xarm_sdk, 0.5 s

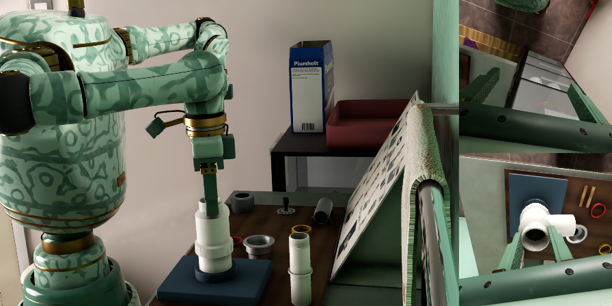R 448 -403 162, 0 0 -100, -20 98 0, 40. L 364 192 153, 0 0 -100, 0 100 0, 110. Base. Camera 634 -1375 514, -15 95 -26, 99 14 -6
right.set_servo_cartesian([447.5, -403.3, 162.4, -179.9, 0.2, -168.2])
right.set_gripper_position(306)
left.set_servo_cartesian([364.3, 191.6, 153.3, -179.9, 0.1, -180.0])
left.set_gripper_position(850)
base.move(0.0, 0.0, 0.0)

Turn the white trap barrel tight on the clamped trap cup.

right.set_servo_cartesian([447.3, -404.8, 162.2, -179.6, 0.0, -167.0])
right.set_gripper_position(537)
left.set_servo_cartesian([364.2, 191.4, 153.4, -180.0, 0.0, -180.0])
base.move(0.0, 0.1, 0.0)
